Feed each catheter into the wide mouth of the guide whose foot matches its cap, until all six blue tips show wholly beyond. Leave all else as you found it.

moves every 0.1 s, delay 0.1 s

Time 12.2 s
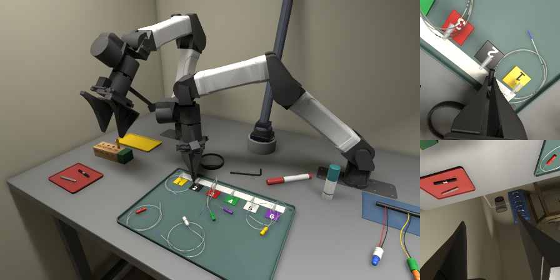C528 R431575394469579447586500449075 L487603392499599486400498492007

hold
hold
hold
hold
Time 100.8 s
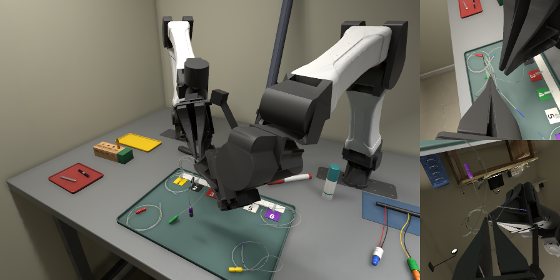C528 R491572350502529404599488498008 L491565348434563541571533563000

R499502494502510490500
R499502492503507492500
R500501490503504493500
R500501491
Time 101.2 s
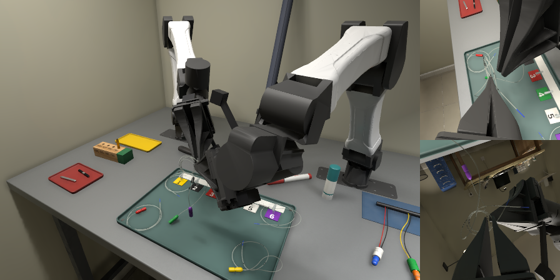C528 R491572349498530405598480492008 L491565348434563541571533563000

hold
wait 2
R498500494501501499500
R497497492499501500500
R497496491
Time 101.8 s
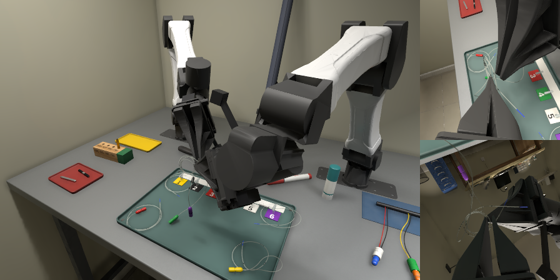C528 R491571348498530405597478491008 L491565347434563541571533563000

R497495490
R497494489
R497494489499501500500
R498495490499501500500
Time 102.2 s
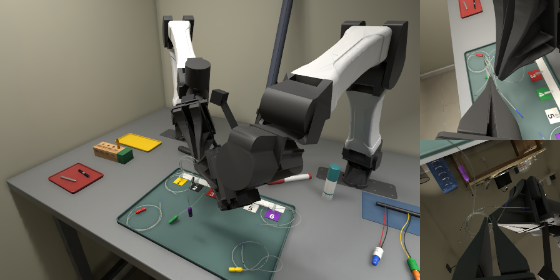C528 R490571347497530405597478490008 L491565347434563541570533563000

hold
hold
hold
hold
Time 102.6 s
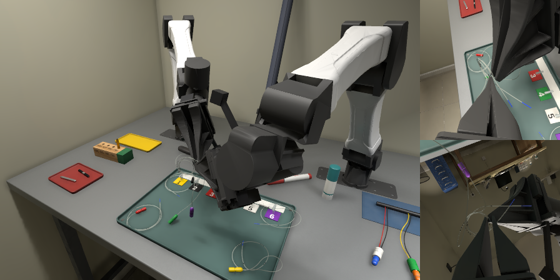C528 R490571346497530405597478490008 L492565347434563541570533563000

hold
hold
hold
hold
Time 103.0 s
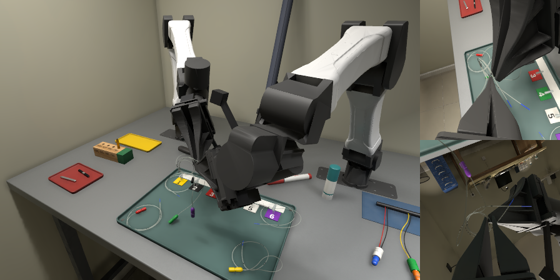C528 R490571346497530405597478490008 L492565347434563541570533563000

hold
hold
hold
hold
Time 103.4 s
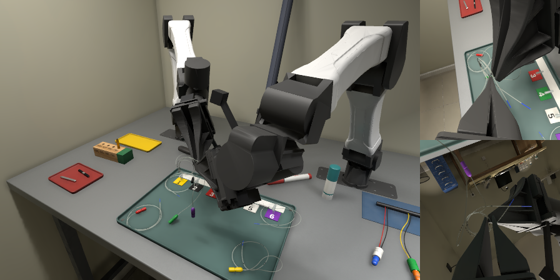C528 R490571346497530405597478490008 L492565347434563541570533563000

hold
hold
hold
hold
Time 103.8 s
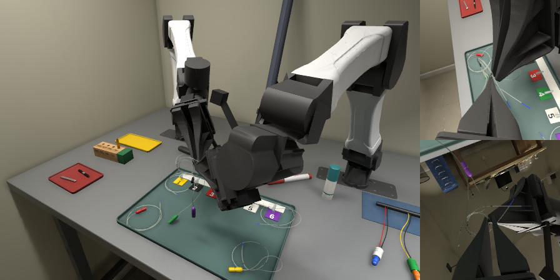C528 R490571346497530405597478490008 L492565347434563541570533563000

hold
hold
hold
hold
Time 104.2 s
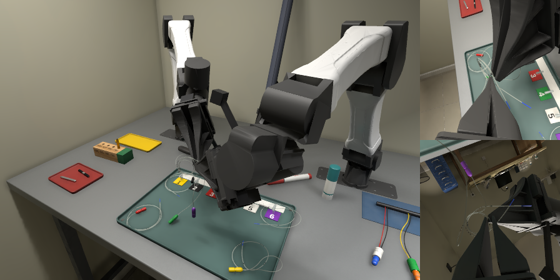C528 R490571346497530405597478490008 L492565347434563541570533563000

hold
hold
hold
hold
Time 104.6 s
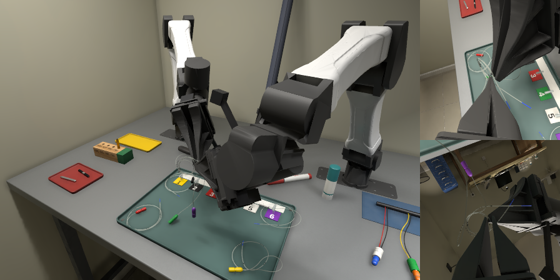C528 R490571346497530405597478490008 L491565347434563541570533563000

hold
hold
hold
hold
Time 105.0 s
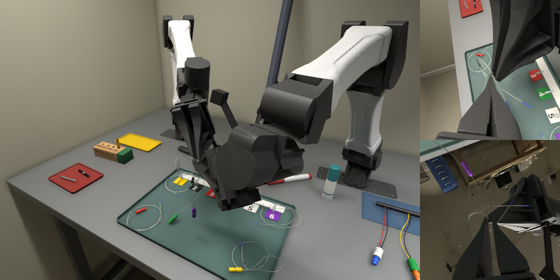C528 R490571346497530405597478490008 L491565347434563541570533563000

hold
hold
hold
hold
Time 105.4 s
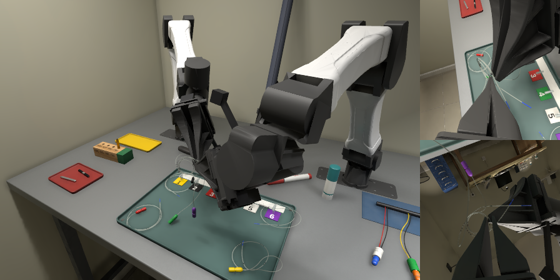C528 R490571346497530405597478490008 L491565347434563541570533563000

hold
hold
hold
hold
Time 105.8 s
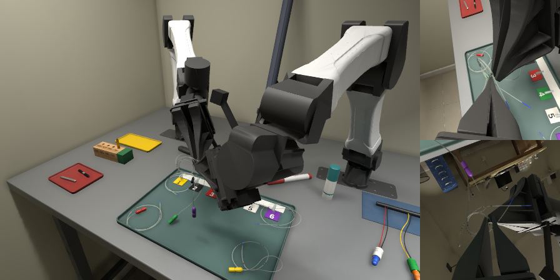C528 R490571346497530405597478490008 L491565347434563541570533563000

hold
hold
hold
hold
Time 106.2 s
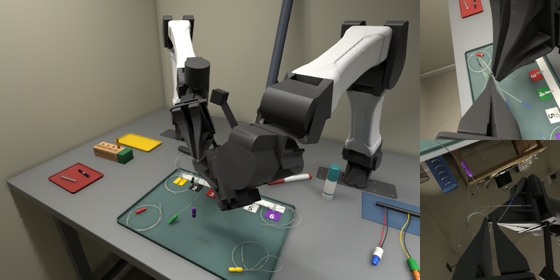C528 R490571346497530405597478490008 L491565347434563541570533563000

hold
hold
hold
hold
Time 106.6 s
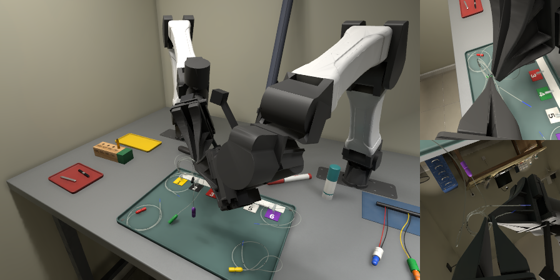C528 R490571346497530405597478490008 L491565347434563541570533563000

hold
hold
hold
hold
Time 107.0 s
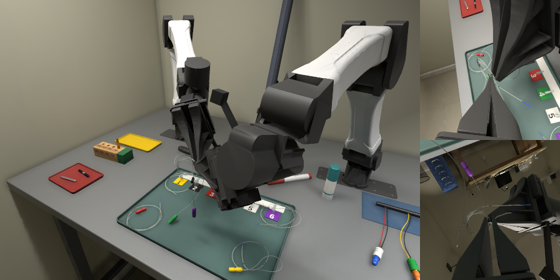C528 R490571346497530405597478490008 L491565347434563541570533563000

hold
hold
hold
hold
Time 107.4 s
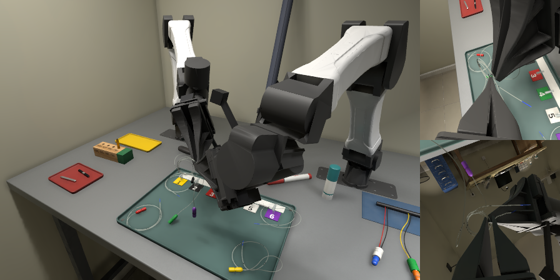C528 R490571346497530405597478490008 L491565347434563541570533563000

hold
hold
hold
hold
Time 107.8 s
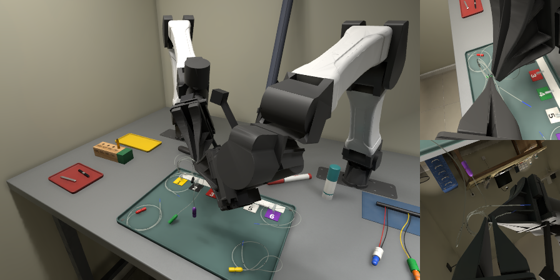C528 R490571346497530405597478490008 L491565347434563541570533563000

hold
hold
hold
hold
hold
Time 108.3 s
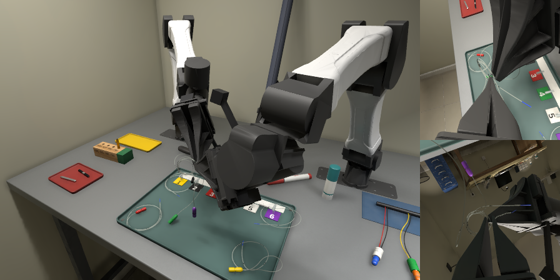C528 R490571346497530405597478490008 L491565347434563541570533563000

hold
hold
hold
hold
hold
